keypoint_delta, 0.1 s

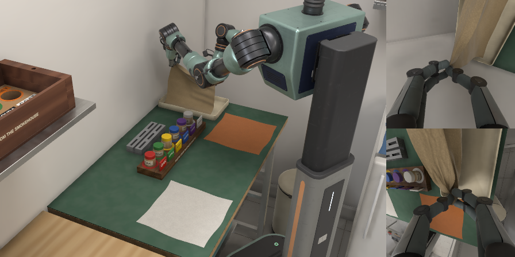R 108 959 1899, -21 93 -29, 40 36 85, 0, tips 0 -1 144, 12 10 146, -12 12 144. L -67 891 1958, 8 82 57, -32 56 -76, 0, tips 0 -1 143, 12 -10 145, -12 -11 145. Base. Camera 1106, 1 54 84, 100 -2 0

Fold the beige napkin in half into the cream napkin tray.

R500501500500499500500499500t500517490i500484493m500491496 L500501500500499501500499501t500485491i500511495m500514494 B500500500
